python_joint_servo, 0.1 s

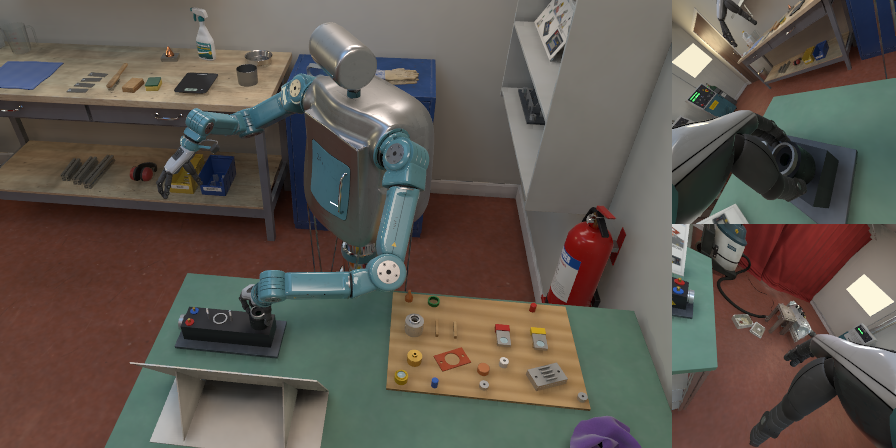R joints 29 47 -16 118 41 -90 31, 471 -315 249, 0 0 -100, 100 0 0, 96, tips 15 -12 123, 21 106 124, 4 106 125. L joints 41 34 -42 83 77 -72 -52, 475 174 108, -1 1 -100, -21 98 1, 52, tips 14 -13 124, 24 -80 125, 7 -80 125. Torso joints 448. Base. Camera 866 1157 1283, -43 -64 -64, -83 56 -1
right.servo_j([0.513, 0.828, -0.279, 2.067, 0.707, -1.564, 0.540])
right.gripper.move(0.096)
right.move_thumb(0.015, -0.012, 0.123)
right.move_index(0.021, 0.106, 0.124)
right.move_middle(0.004, 0.106, 0.125)
left.servo_j([0.714, 0.594, -0.730, 1.447, 1.335, -1.252, -0.911])
left.gripper.move(0.052)
left.move_thumb(0.014, -0.013, 0.124)
left.move_index(0.024, -0.080, 0.125)
left.move_middle(0.007, -0.080, 0.125)
torso.move(0.448)
base.move(0.000, 0.000, 0.000)

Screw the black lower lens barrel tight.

right.servo_j([0.513, 0.828, -0.280, 2.067, 0.706, -1.565, 0.540])
left.servo_j([0.588, 0.646, -0.696, 1.671, 1.030, -1.100, -0.343])
left.gripper.move(0.054)
left.move_thumb(0.015, -0.012, 0.124)
left.move_index(0.024, -0.081, 0.125)
